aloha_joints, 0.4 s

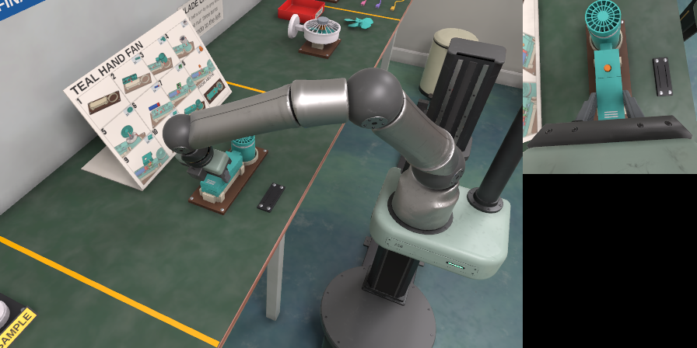R joints 29 40 -43 85 1 74 113, 256 -478 65, -46 0 -89, 0 100 0, 46. Torso joints 466. Base. Camera 880 -61 775, -65 -31 -69, -43 90 0
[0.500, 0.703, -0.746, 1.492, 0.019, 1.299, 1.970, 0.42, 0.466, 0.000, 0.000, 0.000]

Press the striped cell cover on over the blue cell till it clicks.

[0.504, 0.719, -0.741, 1.498, 0.026, 1.280, 1.972, 0.37, 0.466, 0.000, 0.000, 0.000]
